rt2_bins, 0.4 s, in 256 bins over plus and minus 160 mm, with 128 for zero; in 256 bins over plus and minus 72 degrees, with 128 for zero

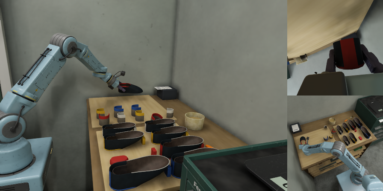R 603 403 92, 77 3 -64, 14 97 21, 54. Camera 357 -820 416, 29 92 -28, 96 -29 3

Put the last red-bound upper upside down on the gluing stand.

0 107 100 152 176 140 87 72
